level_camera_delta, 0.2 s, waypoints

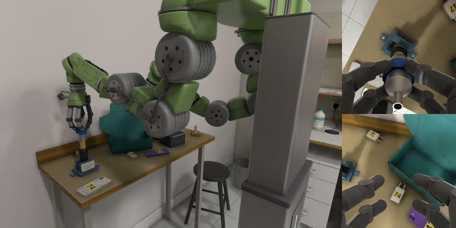R -174 249 1006, -51 82 26, 45 0 89, 34, tips 18 -25 147, 18 25 146, -18 25 146, -18 -25 146. L -373 284 861, 0 100 1, 18 0 98, 15, tips 20 14 145, 18 -18 146, -18 -18 146, -18 17 146. Base. Camera 492, 0 25 97, 100 -2 0

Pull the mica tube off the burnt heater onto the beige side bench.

R491501494500498500501i500500500m500500500r500500500 L494478490500498501485t498473484i500544472m500542473r500459473 B500500500
